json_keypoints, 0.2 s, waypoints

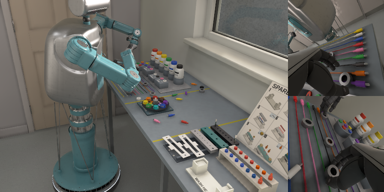R 329 201 18, 0 0 -100, 46 89 0, 29, tips 15 25 125, 24 68 126, 6 69 125. L 280 459 46, 0 0 -100, 48 88 0, 55, tips 15 -12 125, 24 -82 126, 6 -82 125. Base. Camera 388 -1457 725, 1 89 -45, 100 0 1
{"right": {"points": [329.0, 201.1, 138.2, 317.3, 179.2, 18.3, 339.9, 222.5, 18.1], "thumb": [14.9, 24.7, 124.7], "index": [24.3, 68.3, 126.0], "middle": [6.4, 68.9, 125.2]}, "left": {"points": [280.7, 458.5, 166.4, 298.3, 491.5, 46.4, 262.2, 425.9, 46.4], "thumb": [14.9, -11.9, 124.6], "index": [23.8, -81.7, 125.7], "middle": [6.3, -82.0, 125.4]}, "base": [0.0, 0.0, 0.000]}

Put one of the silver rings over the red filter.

{"right": {"points": [337.1, 184.2, 153.5, 328.9, 168.8, 33.5, 344.7, 199.2, 33.4], "thumb": [16.2, 35.5, 122.2], "index": [23.3, 62.3, 123.8], "middle": [6.3, 65.4, 123.8]}, "left": {"points": [280.3, 458.5, 166.5, 297.9, 491.4, 46.4, 261.8, 425.9, 46.5], "thumb": [14.9, -12.0, 124.6], "index": [23.7, -81.7, 125.6], "middle": [6.0, -82.3, 125.3]}}
